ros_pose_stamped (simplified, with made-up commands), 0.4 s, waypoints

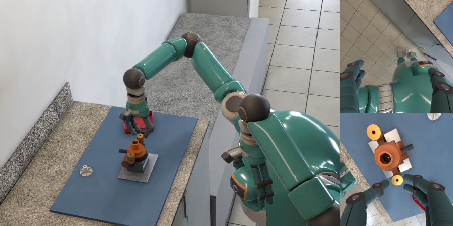R 349 -411 1059, 0 0 -100, 49 -87 0, 28, tips 0 -23 145, 12 22 146, -12 22 146. L 247 177 1300, 0 0 -100, 0 -100 0, 126, tips 0 75 145, 12 -74 147, -12 -74 147. Base. Camera 763 991 2288, -28 -73 -62, -91 40 -6
right_pose: {position: {x: 0.3485, y: -0.4106, z: 1.0592}, orientation: {x: -0.968, y: -0.251, z: -0.003, w: 0.000}}
right_gripper: {position: 0.0284}
right_thumb: {thumb_x: 0.0000, thumb_y: -0.0234, thumb_z: 0.1453}
right_index: {index_x: 0.0115, index_y: 0.0222, index_z: 0.1461}
right_middle: {middle_x: -0.0115, middle_y: 0.0220, middle_z: 0.1463}
left_pose: {position: {x: 0.2471, y: 0.1772, z: 1.2999}, orientation: {x: 1.000, y: 0.000, z: 0.001, w: 0.001}}
left_gripper: {position: 0.1261}
left_thumb: {thumb_x: 0.0000, thumb_y: 0.0751, thumb_z: 0.1454}
left_index: {index_x: 0.0115, index_y: -0.0741, index_z: 0.1465}
left_middle: {middle_x: -0.0115, middle_y: -0.0741, middle_z: 0.1465}
base: {forward: 0.0000, left: 0.0000, turn_left: 0.000}

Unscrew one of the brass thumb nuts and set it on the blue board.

right_pose: {position: {x: 0.3500, y: -0.4103, z: 1.0551}, orientation: {x: -0.983, y: 0.185, z: -0.002, w: -0.001}}
right_thumb: {thumb_x: 0.0000, thumb_y: -0.0228, thumb_z: 0.1454}
right_index: {index_x: 0.0115, index_y: 0.0223, index_z: 0.1460}
right_middle: {middle_x: -0.0115, middle_y: 0.0218, middle_z: 0.1462}
left_pose: {position: {x: 0.2468, y: 0.1772, z: 1.3001}, orientation: {x: 1.000, y: 0.000, z: 0.001, w: 0.001}}
base: {forward: -0.0003, left: -0.0001, turn_left: 0.000}
